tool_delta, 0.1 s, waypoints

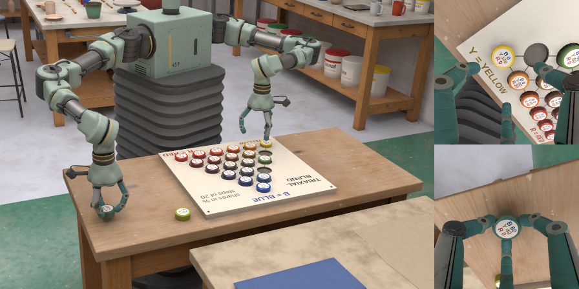R -280 817 1319, 0 100 0, 35 0 94, 40, tips 0 -28 146, 25 15 146, -24 14 145. L 180 777 1813, 0 100 0, 40 0 -92, 91, tips 0 54 147, 46 -27 147, -46 -27 146. Base. Camera 853, 2 42 91, 100 -4 0

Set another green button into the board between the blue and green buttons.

R451567466500500451486t500514495i483489492m514492494 L581476472500500501501t500500500i500500500m499500500 B500499501
